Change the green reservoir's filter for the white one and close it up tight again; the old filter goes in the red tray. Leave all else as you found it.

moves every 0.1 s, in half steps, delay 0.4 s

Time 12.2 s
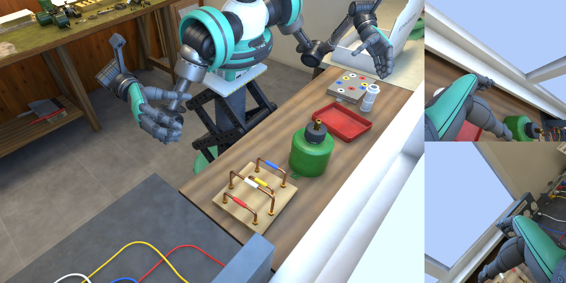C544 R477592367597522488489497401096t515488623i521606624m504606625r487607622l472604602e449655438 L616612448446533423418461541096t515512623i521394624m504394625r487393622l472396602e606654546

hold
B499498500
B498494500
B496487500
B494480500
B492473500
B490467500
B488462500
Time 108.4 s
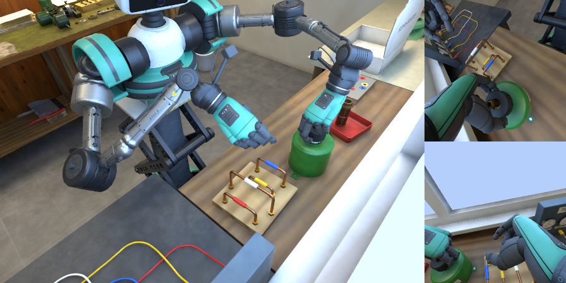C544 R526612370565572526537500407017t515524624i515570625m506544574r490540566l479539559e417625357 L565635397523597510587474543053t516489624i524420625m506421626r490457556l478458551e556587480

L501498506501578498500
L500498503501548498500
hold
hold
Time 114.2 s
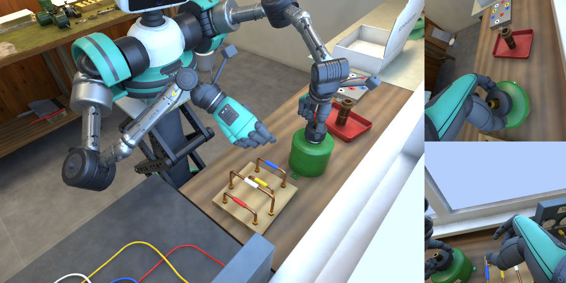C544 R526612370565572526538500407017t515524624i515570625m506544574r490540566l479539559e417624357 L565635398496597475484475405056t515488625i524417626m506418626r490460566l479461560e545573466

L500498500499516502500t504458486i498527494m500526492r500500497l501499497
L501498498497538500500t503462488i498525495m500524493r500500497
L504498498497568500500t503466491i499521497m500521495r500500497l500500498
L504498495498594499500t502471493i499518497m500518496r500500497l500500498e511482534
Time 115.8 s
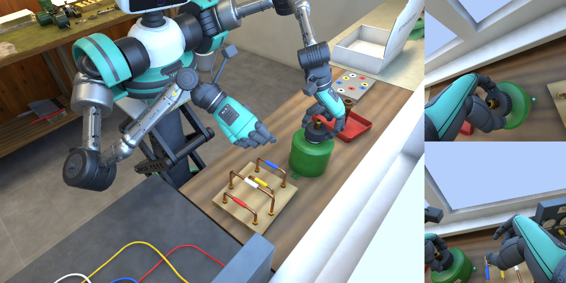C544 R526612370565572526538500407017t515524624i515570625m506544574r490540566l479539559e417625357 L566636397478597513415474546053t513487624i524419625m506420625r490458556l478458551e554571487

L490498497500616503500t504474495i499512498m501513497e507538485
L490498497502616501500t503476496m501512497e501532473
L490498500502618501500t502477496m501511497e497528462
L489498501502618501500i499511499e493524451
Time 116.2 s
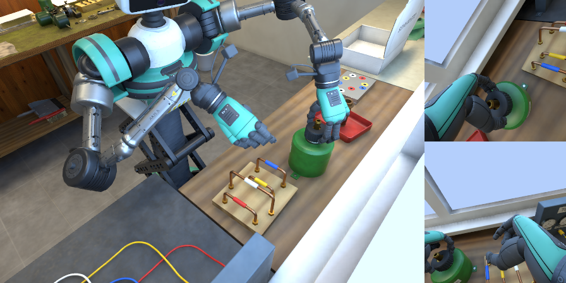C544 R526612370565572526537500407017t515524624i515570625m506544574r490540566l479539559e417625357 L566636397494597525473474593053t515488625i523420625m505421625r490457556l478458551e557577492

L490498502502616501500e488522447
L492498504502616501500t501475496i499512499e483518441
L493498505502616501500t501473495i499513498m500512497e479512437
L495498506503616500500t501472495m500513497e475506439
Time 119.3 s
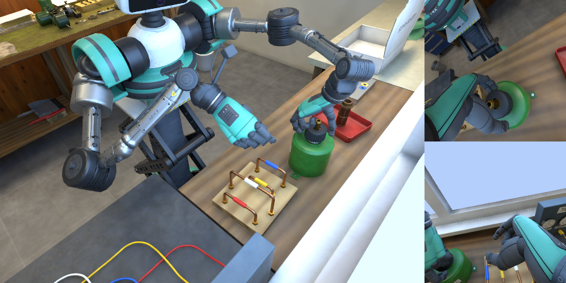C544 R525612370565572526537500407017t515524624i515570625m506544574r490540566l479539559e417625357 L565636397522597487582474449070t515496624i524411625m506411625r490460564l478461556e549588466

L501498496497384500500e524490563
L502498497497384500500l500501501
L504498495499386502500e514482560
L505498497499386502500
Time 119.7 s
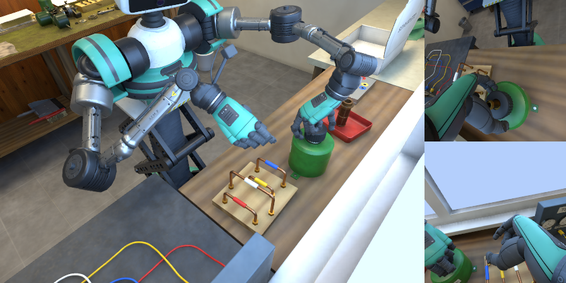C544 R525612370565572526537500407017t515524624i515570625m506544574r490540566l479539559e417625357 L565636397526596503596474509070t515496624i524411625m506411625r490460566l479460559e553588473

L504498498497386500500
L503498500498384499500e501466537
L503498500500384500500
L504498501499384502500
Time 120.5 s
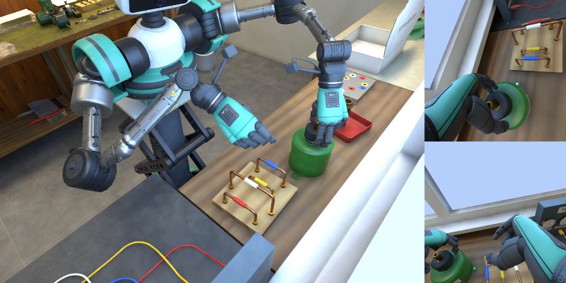C544 R525612370565572526537500407017t515524624i515570625m506544574r490540566l479539559e417625357 L565636397498596526489474596070t515496624i524411625m507411625r490460566l478461560e557580491

L502498504500384500500
L501498506500384500500
L499500504500384500500e477486446
L496500505500384500500
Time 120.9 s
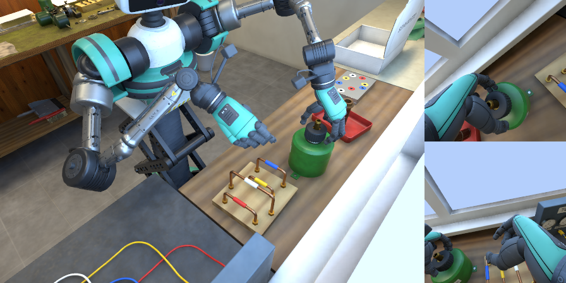C544 R525612370565572526538500407017t515524624i515570625m506544574r490540566l479539559e417625357 L565636397479596516424474560070t515496624i524411625m507411625r490460566l478461560e555573490

L496498505500386500500
L496500505502386501500
L496500502500384503500e482516449
L496502502499390502500
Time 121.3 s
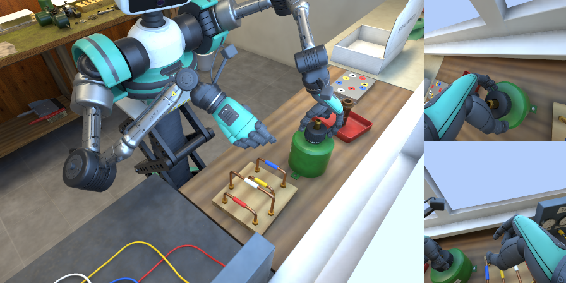C544 R525612370565572526537500407017t515524624i515570625m506544574r490540566l479539559e417625357 L565636397474597496404474487070t515496624i524411625m507411625r490460566l478461560e551569481

L496500502500412500500
L496500502500438500500e492510481
L499498502500468500500
hold
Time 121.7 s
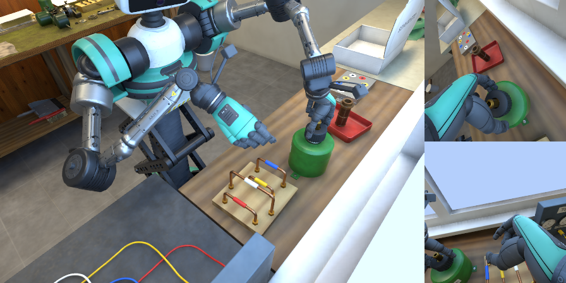C544 R525612370565572526537500407017t515524624i515570625m506544574r490540566l479539559e417625357 L565635397484597479442474423070t515496624i524411625m507411625r490460566l478461560e547571471

hold
L500500500500500500500
hold
Lt500499500i500502500m500501500
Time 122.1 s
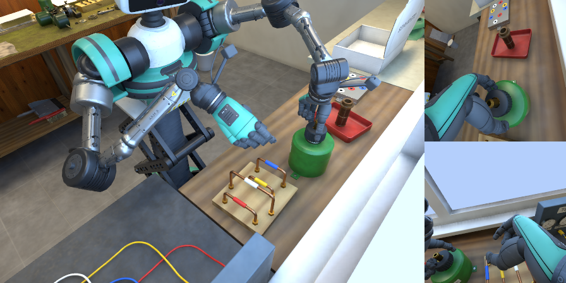C544 R525612370565572526537500407017t515524624i515570625m506544574r490540566l479539559e417625357 L565635397496597474483474405070t515496624i524411625m507411625r490460566l479461560e545573466

Lt500494500i500507500m500507500
Lt500488500i500512500m500512500
Lt500488500i500506500
Lt500496500i499503500m500502499
Lt501482498i499510500m499508498r500500498l500499498
Lt503465492i498519498m499517495r500500497l501500497
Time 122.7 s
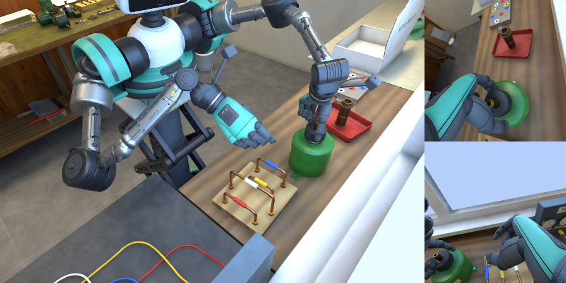C544 R525612370565572526537500407017t515524624i515570625m506544574r490540566l479539559e417625357 L565635397496597475484474405067t515495624i524413625m507413625r490460566l479461560e545573466

Lt504458487i498524496m499522494l501499497
Lt503460488r500500497l501499497
L500498500500516500500t504459486i498528494m500526493r500500497
L500498500499538502500t503462488i498526495m500524493l500500498
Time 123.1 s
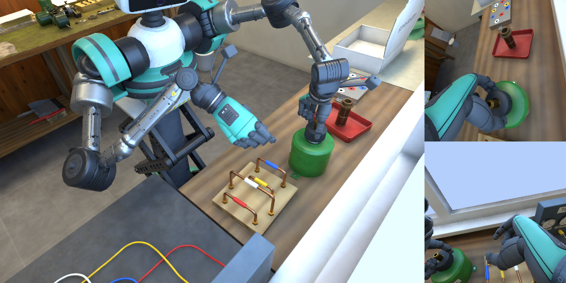C544 R525612370565572526537500407017t515524624i515570625m506544574r490540566l479539559e417625357 L565636398496597475484474405054t515486625i524417626m506417625r490460565l478461559e545573466

L501498498497568500500t502466490i498522496m500521495r500500497l500500498
L504498495497592500500t502471493i498519497m500518496l500500498e511480534
L504498495497608500500t501476495i499517498m500515497r500499497l500499498
L502498494500614500500t502480496i499515498m501514497l500499498
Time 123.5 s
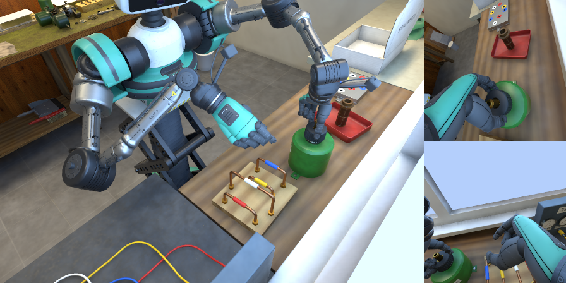C544 R525612370565572526537500407017t515524624i515570625m506544574r490540566l479539559e417625357 L565636398494597476477475406052t515485624i524418625m506418625r490460561l479460555e545573466

L503498493500616500500t502482497i499513499m501513498r500499498e519490553
L502498491499616502500t502483498m500512498l500499499e519494553
L499498492497614500500t503480497i499514499m500513498r499499499l500499499e522504553
L498498490497614500500t504475496i499515498m500514497
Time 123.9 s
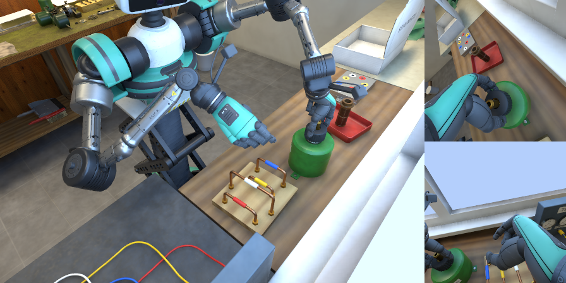C544 R525612370565572526538500407017t515524624i515570625m506544574r490540566l479539559e417625357 L565636398481597484426475437053t514486624i524418625m506418625r490459558l479459553e547570472

L496498492499614502500t504471494i499517497m500516496r500499499e520516549
L495496491499616502500t504470493r500499499e517520542
L493496492500616500500e516526531
L492496494499614502500t505470494i499516498e516532525
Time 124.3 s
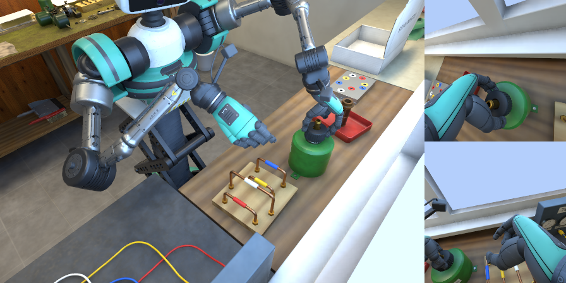C544 R526612370565572526538500407017t515524624i515570625m506544574r490540566l479539559e417625357 L566636398475597503404475507053t513487624i524419626m506419626r490458557l478458551e551569482

L494496495499612502500e514536511
L494498495499614502500t505472495i499515498m500514497e510534500
L493498497500614500500t504473495i499514498m500513497
L491498498502614501500t503475495i499513498m500511497
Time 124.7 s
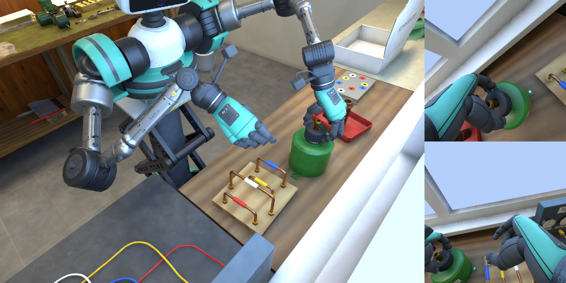C544 R526612370565572526537500407017t515524624i515570625m506544574r490540566l479539559e417625357 L566636397484597521437474574053t513487624i524419625m506419625r490457556l478458551e555573490

L491498498502614501500t502476496m501511498
L492498501502614501500i499512499e495526455
L492498504502614501500i499512499
L492498504503614500500t501475496
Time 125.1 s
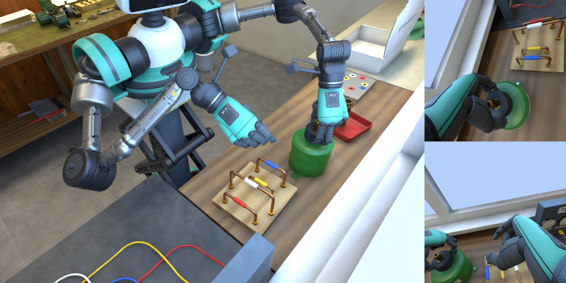C544 R526612370565572526537500407017t515524624i515570625m506544574r490540566l479539559e417625357 L565636397503597526507474596053t515488624i524420625m506420625r490457556l478458551e557580491

L493498505503614500500e480510438
L495498506503614500500t501473495i499514498e476502437
L495498506503602500500e476498447
L498498506501584498500t497472495i499515498m500512497
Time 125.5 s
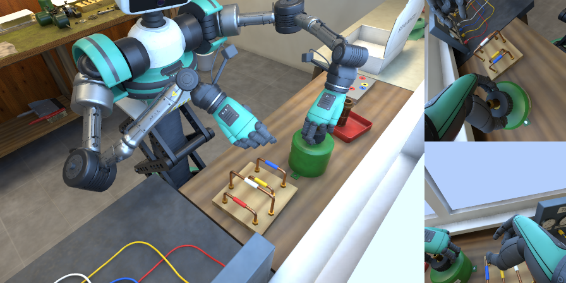C544 R526612370565572526537500407017t515524624i515570625m506544574r490540566l479539559e417625357 L565636397520597517573474563053t516488624i524419625m506420626r490457556l478458551e557586484

L499498507501570498500t493472494
L498500509501568498500t489473494m501510497
L501500508502568497500t487473494i501516498
L500500503502568497500t485474494
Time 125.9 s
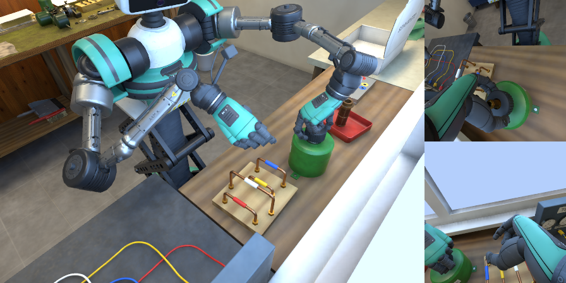C544 R526612370565572526537500407017t515524624i515570625m506544574r490540566l479539559e417625357 L565636396525597499597475500053t522488625i523419625m505422626r490457556l478458551e553588473

L500500500502550497500t482476495i501513499
L500500497502528497500t480477495m503511498
Lt479479496i501512499m503510498e495490491
hold
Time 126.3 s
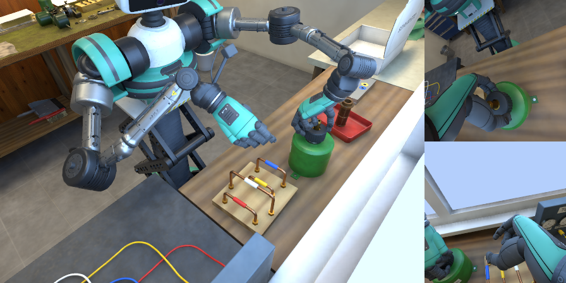C544 R526612371565572526538500407017t515524624i515570625m506544574r490540566l479539559e417625357 L565636398523597488587474459051t526486624i522420625m504421625r490457556l478458551e550588468

Lt479480496m504510498
L498500496i502512499
Lt490487498i501508499m501506498
Lt496497500i500502500m500502500
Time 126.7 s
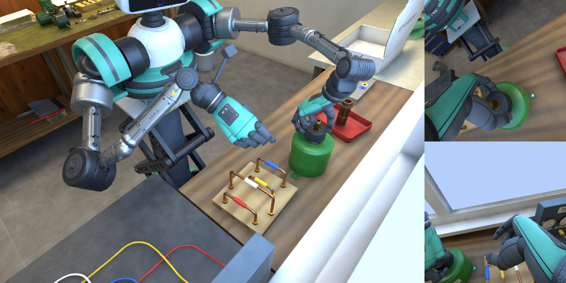C544 R526612370565572526538500407017t515524624i515570625m506544574r490540566l479539559e417625357 L565636398520597485581475446050t528485624i523419626m504421625r490457556l478458551e549588466

Lt499501500i499499500m499499500
Lt498502500i499499500m500498500
Lt497502500i500498500m500498500
Lt498502500i500498500m500497500
Lt494507500i500493500m500493500r500501502l500501501
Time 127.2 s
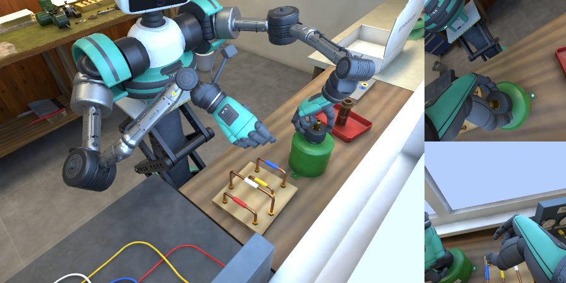C544 R525612370565572526537500407017t515524624i515570625m506544574r490540566l479539559e417625357 L565636398521597485580475446051t530486624i523419625m504420625r490457556l478458551e549587466

Lt490511500i501491500m501491500r500503503l501502505
L500500500500500500500t489508500i501494500m502494500r500502506l500501503
Lt492503500i501499500r500501504l501502506
L499496502500498500500r500500503
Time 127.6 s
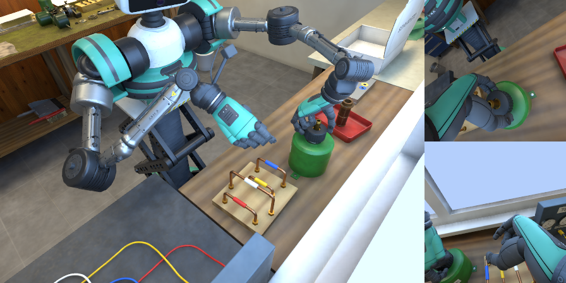C544 R525612370565572526537500407017t515524624i515570625m506544574r490540566l479539559e417625357 L565636397521597485579474444057t529489624i523416626m504418625r490457556l478458551e549587465

L499488502500488500500t498499500r500500502
L500474500500474500500r500500502l500500502
L500460497500458500500r500500502
L500446497500446500500t499500500r500500502
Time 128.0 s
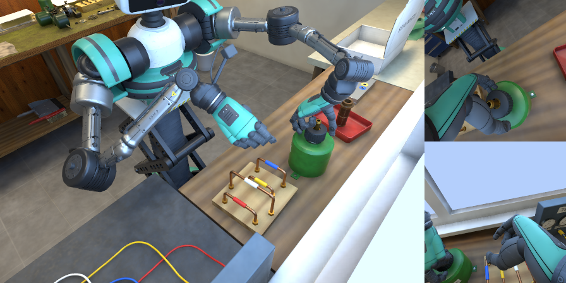C544 R525612370565572526537500407017t515524624i515570625m506544574r490540566l479539559e417625357 L565636397521597485579474444073t518498624i524409626m506410625r490460561l478460555e549587465

L498440499500436500500r500500502
L500436500499430502500e507470521
L502440504499428502500
L505448509502430501500
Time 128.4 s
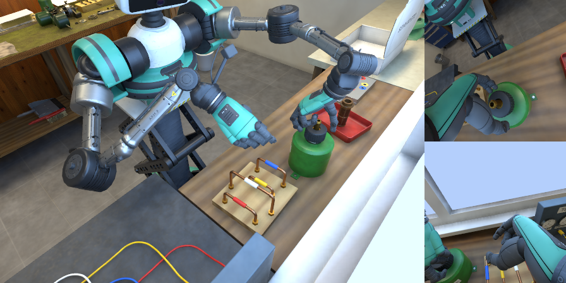C544 R525612370565572526537500407017t515524624i515570625m506544574r490540566l479539559e417625357 L565631397523597489587474457072t516497624i524409626m506410625r490460564l478461559e549586466

L509464515505430507500
L512476517508432512500
L515486520510432516500e512498530
L517492524512432517500e514498534
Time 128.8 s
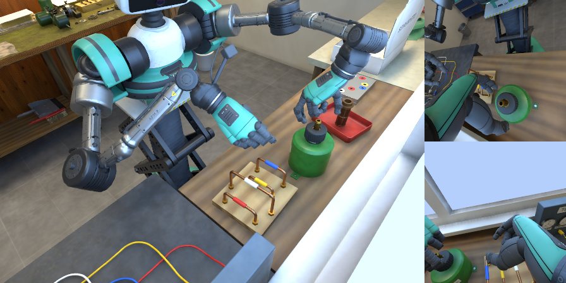C544 R525612370565572526538500407017t515524624i515570625m506544574r490540566l479539559e417625357 L565619397526597500597474501072t515497624i524409626m506410625r490460566l478461559e550581470

L517494527510432516500e517500542
L517494529510432516500e517500552
L518492532509432517500
L519494533506432518500
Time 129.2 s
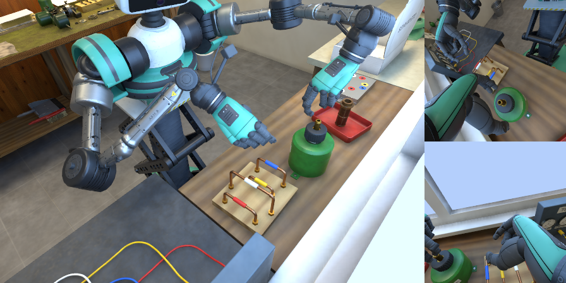C544 R525612370565572526537500407017t515524624i515570625m506544574r490540566l479539559e417625357 L567614401515598516587479544072t515497624i524409626m506410625r490460566l478461559e552579476

L519494533501432518500
L518494535498432519500
L517494537495432519500e512506591
L517494537495432519500e500504592
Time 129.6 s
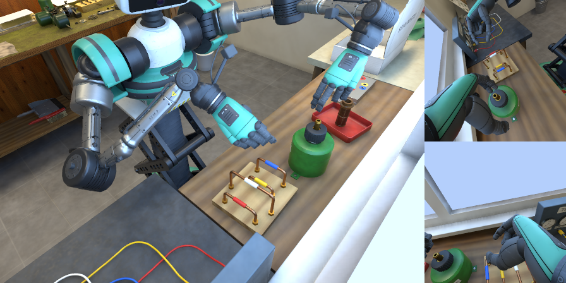C544 R525612370565572526537500407017t515524624i515570625m506544574r490540566l479539559e417625357 L569613407494596526560483578072t515497624i524409626m506410625r490460566l478461559e556579485

L517494537495432519500
L517494537495432519500
L517494537492432517500
L514492537488432516500
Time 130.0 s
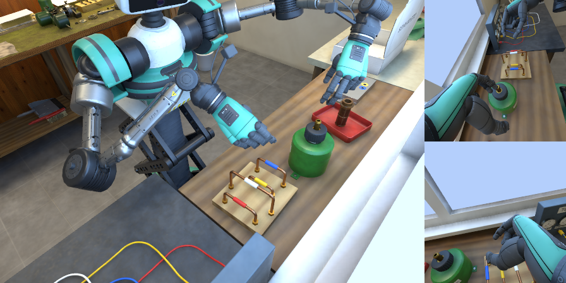C544 R525612370565572526538500407017t515524624i515570625m506544574r490540566l479539559e417625357 L572612413471594517520489597072t515497624i524409626m506410625r490460566l478461559e558581502

L512494540484432513500
L512494540484432510500
L510494539483434509500
L510494536483434509500
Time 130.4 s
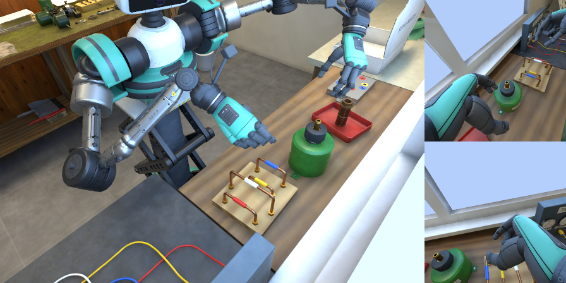C544 R525612370565572526538500407017t515524624i515570625m506544574r490540566l479539559e417625357 L575611420456590496475492596072t515497624i524409626m506410625r490460566l478461559e557583520

L508496535483438509500
L507496529487446507500
L504496521489460507500
L503496512493472505500
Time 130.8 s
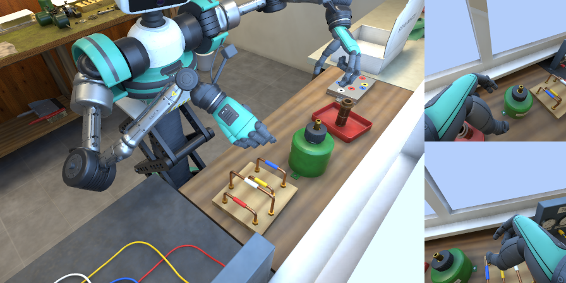C544 R525612370565572526538500407017t515524624i515570625m506544574r490540566l479539559e417625357 L578609426459584466434498575072t515497624i524409626m506410625r490460566l478461559e551589538

hold
hold
hold
hold
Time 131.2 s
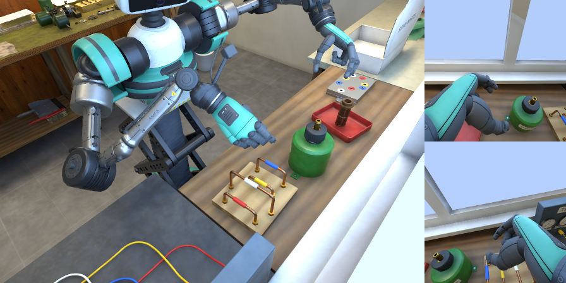C544 R525612370565572526538500407017t515524624i515570625m506544574r490540566l479539559e417625357 L580608431472578444411501546072t515497624i524409626m506410625r490460566l478461559e545593548

hold
hold
hold
hold
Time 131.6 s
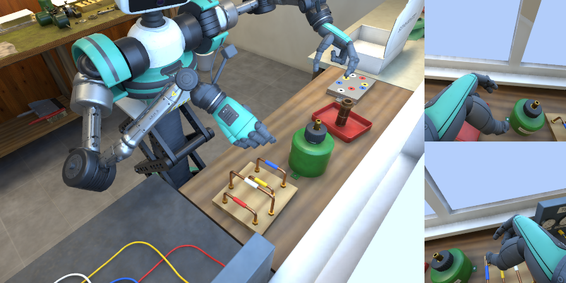C544 R525612370565572526537500407017t515524624i515570625m506544574r490540566l479539559e417625357 L580608432474577442409500540072t515497624i524409626m506410625r490460566l478461559e544593549

hold
hold
hold
hold
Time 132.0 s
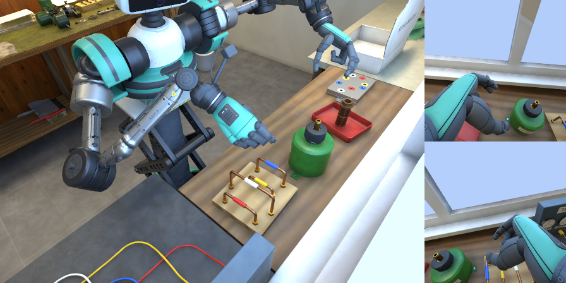C544 R525612370565572526537500407017t515524624i515570625m506544574r490540566l479539559e417625357 L580608432474577442409500541072t515497624i524409626m506410625r490460566l478461559e544593549

hold
hold
hold
hold
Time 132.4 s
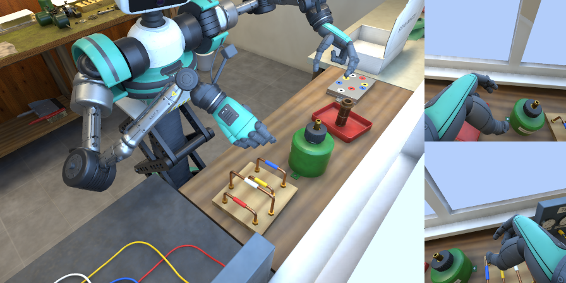C544 R525612370565572526537500407017t515524624i515570625m506544574r490540566l479539559e417625357 L580608432474577442409500541072t515497624i524409626m506410625r490460566l478461559e544593549

done
